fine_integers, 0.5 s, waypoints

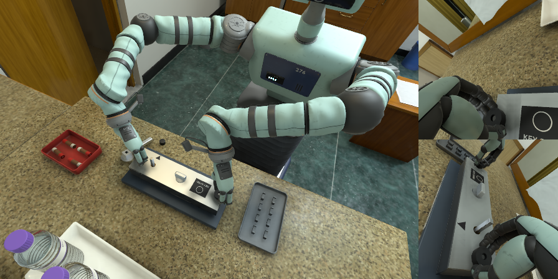R 625 -261 79, 0 0 -100, 44 90 0, 23, tips 12 22 104, 20 57 105, 5 57 105. L 596 0 81, 0 0 -100, -61 -80 0, 21, tips 13 -22 104, 20 -56 105, 5 -56 104. Base. Camera 852 72 646, -56 -27 -79, -52 85 8
62535,-26096,7901,-7062,-30606,-26,2254,1242,2199,10397,2012,5740,10472,545,5685,10482,59634,44,8059,29752,-10026,72,2148,1281,-2197,10413,1963,-5605,10534,525,-5606,10433,0,0,0

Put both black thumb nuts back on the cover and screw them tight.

62535,-26096,7901,-14362,-27915,126,760,1337,2773,10293,1982,5490,10412,545,5288,10382,59613,91,8050,26394,-17023,13,648,1311,-3164,10197,1877,-5052,10412,524,-5257,10339,-13,-2,4
